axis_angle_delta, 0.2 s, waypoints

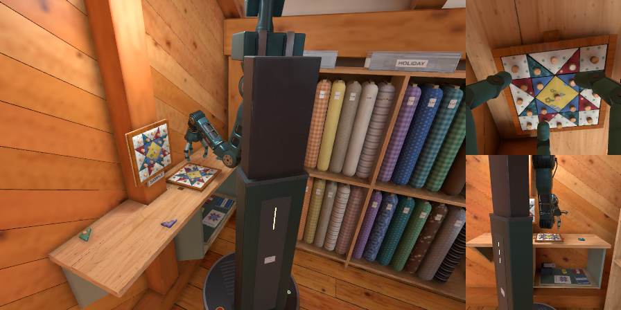R 394 221 108, 0 0 -100, -97 -25 0, 88, tips 0 -53 153, 45 26 153, -45 26 153. Base. Camera -746 324 635, 87 -25 -42, -27 -96 1

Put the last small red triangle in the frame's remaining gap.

position: -0.7 -3.4 2.8; rotation: -0.03 0.02 -1.00 6.5; gripper: 9.1; thumb: 0.0 -0.1 0.0; index: 0.1 0.1 0.0; middle: -0.1 0.1 0.0
base: 0.0 0.0 0.0
